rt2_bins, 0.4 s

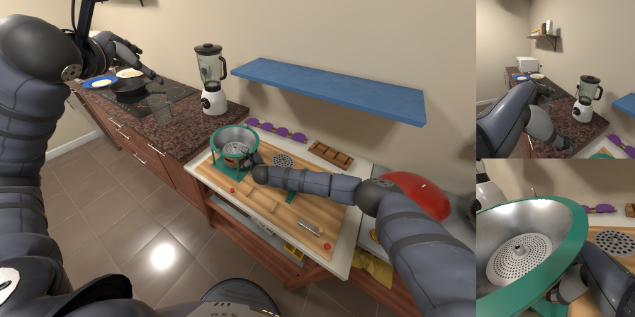R 642 69 910, 33 62 -71, 89 -46 0, 56, tips 12 11 124, 21 82 126, 4 83 125, -10 43 56, -22 42 51. L 537 318 1350, 72 -28 -63, -59 -73 -34, 96, tips 15 12 123, 21 -106 124, 4 -106 125, -13 -107 122, -28 -104 102. Base. Camera 129 14 1483, 68 11 -73, 17 -99 0

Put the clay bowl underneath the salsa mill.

0 126 124 129 128 128 128 104 128 128 128 128 130 127 128 128 128 128 128 128 128 128 128 128 128 128 128 128 128 0 128 128 128 128 128 128 128 128 128 128 128 128 128 128 128 128 128 128
